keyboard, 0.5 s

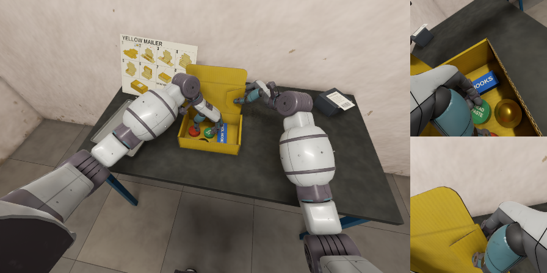R 138 556 597, -77 61 19, 27 4 96, 1, tips 20 47 151, 31 67 153, 6 70 153. L 2 691 536, -18 98 1, -98 -18 2, 50, tips 22 -22 153, 29 -91 155, 6 -94 154. Base. Head 11 54. Camera 1518, 0 81 58, 100 0 0

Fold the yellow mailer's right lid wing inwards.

R> a2 w2 x1 thumb -1 -6 4 index 0 4 3 middle 0 1 1 L> z6 index 1 -4 -1
